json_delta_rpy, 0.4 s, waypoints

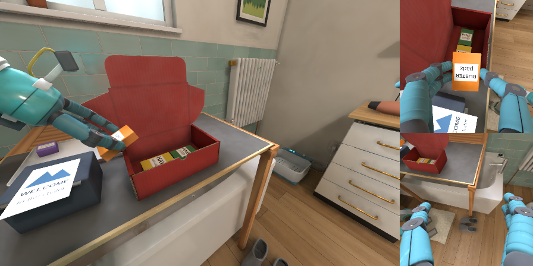R 482 -397 235, 45 63 -63, 81 -58 0, 126, tips 0 -75 146, 12 74 147, -12 74 147. L 416 194 150, 46 -45 -76, -69 -72 0, 45, tips 0 31 145, 12 -31 147, -12 -31 147. Base. Head 4 27. Camera 199 6 280, 89 6 -46, 7 -100 0

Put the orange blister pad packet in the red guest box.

{"right": {"position": {"x": 0.1, "y": -0.3, "z": 0.3}, "rotation": {"roll": 0.1, "pitch": -0.1, "yaw": 0.0}, "thumb": {"thumb_x": 0.0, "thumb_y": 0.1, "thumb_z": 0.0}, "index": {"index_x": 0.0, "index_y": -0.1, "index_z": 0.0}, "middle": {"middle_x": 0.0, "middle_y": -0.1, "middle_z": 0.0}}, "left": {"position": {"x": 113.6, "y": -110.7, "z": -25.5}, "rotation": {"roll": 14.9, "pitch": 14.8, "yaw": -5.3}, "grip": 0.24, "thumb": {"thumb_x": 0.0, "thumb_y": -8.5, "thumb_z": -2.1}, "index": {"index_x": 0.0, "index_y": 6.3, "index_z": -0.9}, "middle": {"middle_x": 0.0, "middle_y": 6.3, "middle_z": -0.8}}}
